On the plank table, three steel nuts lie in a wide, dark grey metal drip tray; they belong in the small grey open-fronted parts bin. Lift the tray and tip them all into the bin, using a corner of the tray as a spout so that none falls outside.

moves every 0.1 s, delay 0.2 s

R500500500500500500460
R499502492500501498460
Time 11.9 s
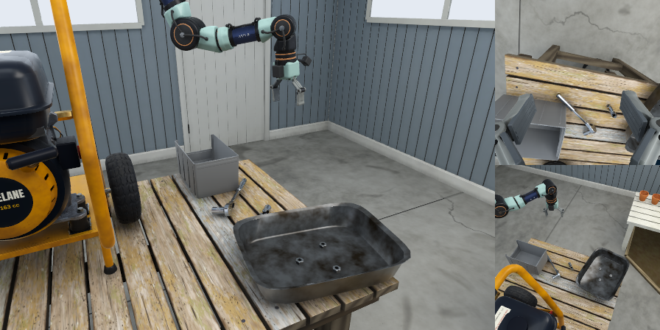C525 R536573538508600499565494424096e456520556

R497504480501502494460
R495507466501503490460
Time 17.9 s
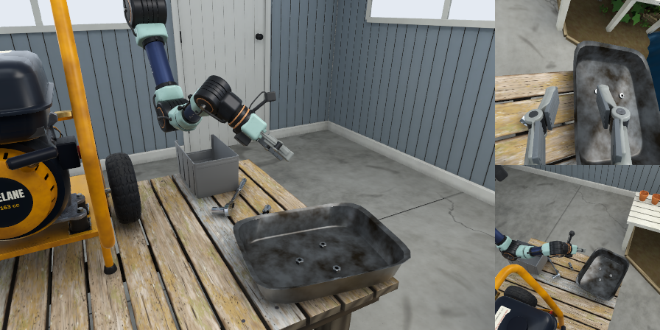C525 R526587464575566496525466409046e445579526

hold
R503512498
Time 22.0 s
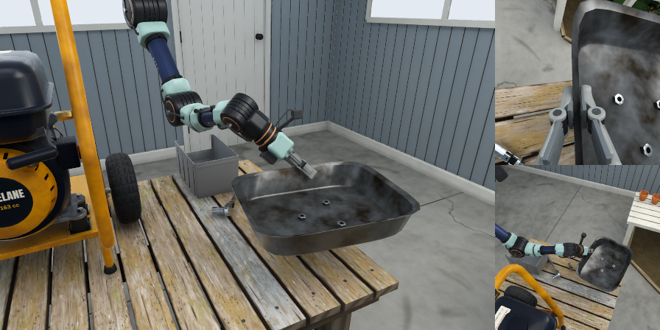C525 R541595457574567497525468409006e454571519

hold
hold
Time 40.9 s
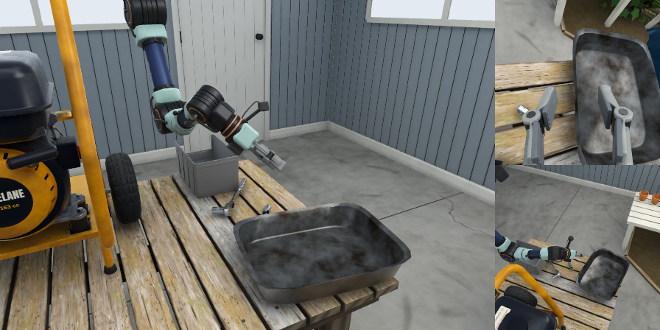C525 R521593462574567494524466409050e442581527

hold
hold
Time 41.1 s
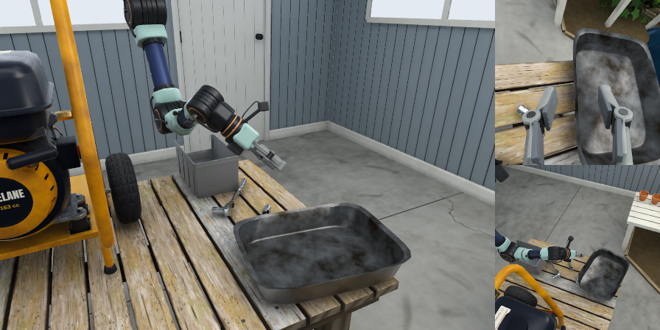C525 R521593462574567494524466409050e442581527

hold
hold
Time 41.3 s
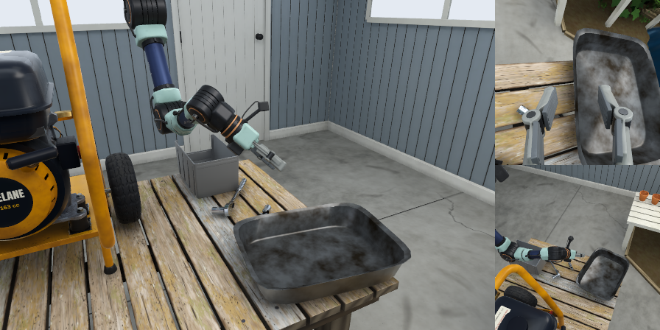C525 R521593462574567494524466409050e442581527

hold
hold
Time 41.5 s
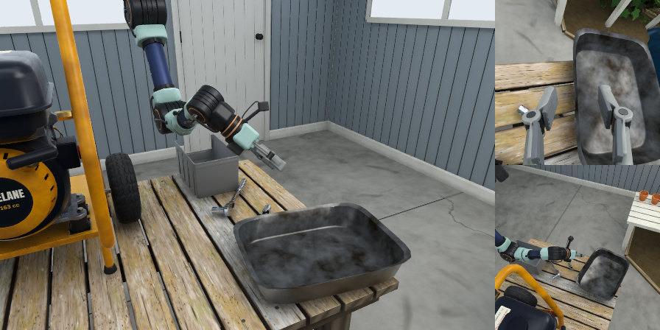C525 R521593462574567494524466409050e442581527

hold
hold
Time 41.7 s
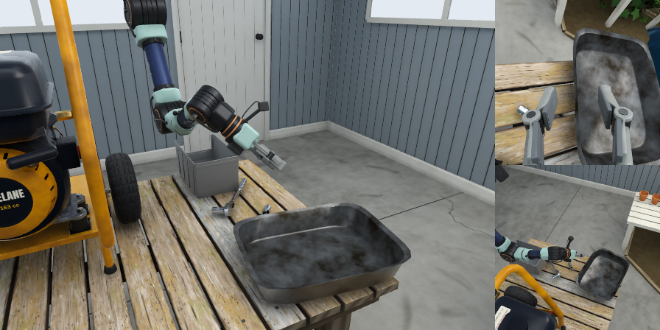C525 R521593462574567494524466409050e442581527

done
